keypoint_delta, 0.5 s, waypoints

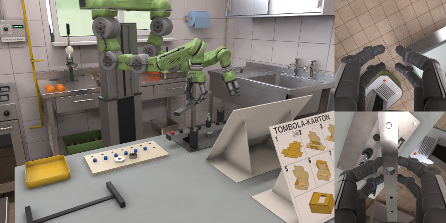R 136 366 1309, 0 100 0, -89 0 46, 19, tips 18 -17 146, 18 18 146, -18 18 146, -18 -17 146. L 406 417 1623, 34 94 -1, 0 -1 -100, 17, tips 18 16 146, 18 -17 147, -18 -16 147, -18 17 147. Base. Camera 554, 0 31 95, 100 1 0

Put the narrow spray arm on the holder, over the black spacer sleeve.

R499499499487500507513501493t500525487i500462477m500462478r500537480 L499500499500499505500499496t500500500i500500500m500499500r500500500 B520579458
